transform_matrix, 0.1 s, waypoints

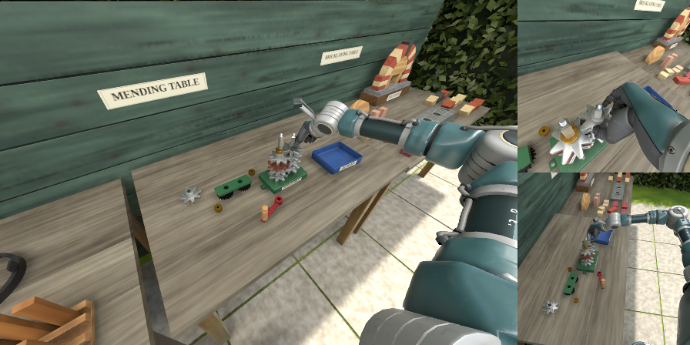R 633 -398 172, 31 33 -89, 72 -69 0, 27, tips 15 17 124, 15 76 126, 6 44 74, -10 40 66, -21 39 60. Base. Head -23 42. Camera 130 -38 575, 68 -28 -68, -39 -92 0
matrix: 0.616 0.723 0.313 0.633 0.644 -0.690 0.329 -0.398 0.454 -0.001 -0.891 0.172; gripper: 0.027; thumb: 0.015 0.017 0.124; index: 0.015 0.076 0.126; middle: 0.006 0.044 0.074; ring: -0.010 0.040 0.066; little: -0.021 0.039 0.060
base: 0.000 0.000 0.000
head: -0.395 0.740

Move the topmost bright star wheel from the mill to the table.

matrix: 0.615 0.724 0.312 0.638 0.646 -0.690 0.327 -0.393 0.452 0.000 -0.892 0.167; thumb: 0.015 0.018 0.124; ring: -0.010 0.040 0.067
head: -0.403 0.739
